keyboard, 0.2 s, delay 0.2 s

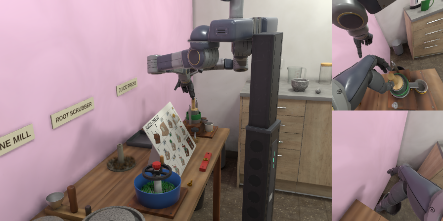R 60 474 2035, -53 84 11, 22 0 98, 96, tips 15 -12 123, 24 106 124, 6 106 125, -10 40 66, -22 39 60. L 151 488 1818, 24 97 2, -1 3 -100, 34, tips 14 -22 124, 24 -71 126, 6 -71 125, -10 -41 61, -22 -40 54. Base. Camera 725, -1 30 95, 100 4 0

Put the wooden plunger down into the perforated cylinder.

L> ring 0 -1 2 little 0 1 1
